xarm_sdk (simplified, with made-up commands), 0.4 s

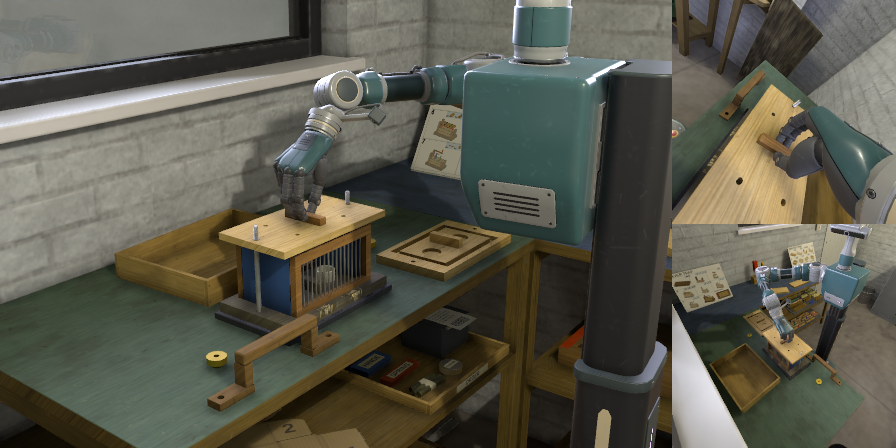R 465 -38 1029, 1 4 -100, 10 99 4, 12, tips 15 34 123, 23 61 124, 7 60 125, -10 41 57, -22 41 51. Base. Camera -316 1100 1486, 50 -80 -33, -85 -53 -1
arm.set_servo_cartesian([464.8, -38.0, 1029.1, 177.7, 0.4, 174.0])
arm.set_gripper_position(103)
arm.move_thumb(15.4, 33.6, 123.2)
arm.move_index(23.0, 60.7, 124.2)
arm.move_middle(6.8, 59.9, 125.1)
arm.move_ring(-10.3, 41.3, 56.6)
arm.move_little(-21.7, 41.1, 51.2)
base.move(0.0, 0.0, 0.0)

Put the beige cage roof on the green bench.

arm.set_servo_cartesian([464.8, -37.6, 1042.0, 177.7, 0.4, 174.0])
arm.set_gripper_position(0)
arm.move_thumb(16.4, 49.8, 118.2)
arm.move_index(22.2, 55.1, 122.3)
arm.move_middle(5.9, 48.3, 120.0)
arm.move_ring(-10.1, 43.3, 55.8)
arm.move_little(-21.7, 42.0, 51.3)
